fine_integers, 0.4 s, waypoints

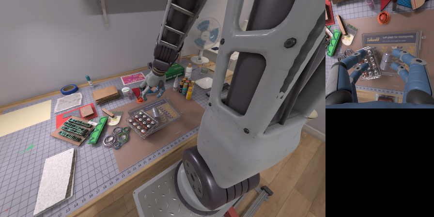R 718 -26 967, 28 19 -94, 2 -98 -19, 59, tips 18 -39 147, 18 36 147, -18 36 147, -18 -37 147. Base. Camera 297 149 1336, 59 -35 -73, -51 -86 0
71803,-2623,96728,-29206,75,-4200,5937,1842,-3888,14702,1842,3649,14705,-1842,3649,14705,-1842,-3650,14704,0,0,0

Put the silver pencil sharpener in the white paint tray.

67349,-7969,93367,-27159,3508,-1983,4470,1842,-3336,14603,1842,2884,14556,-1842,2884,14556,-1842,-2885,14555,3,24,0
